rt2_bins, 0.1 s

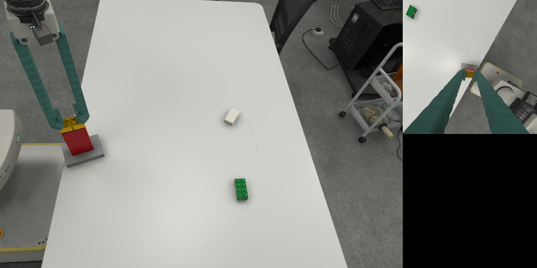R 531 -87 186, -3 -2 -100, -93 -38 4, 33. Camera 786 -589 825, 12 56 -82, 99 -7 10

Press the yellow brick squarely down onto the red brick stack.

0 129 127 128 128 130 128 211
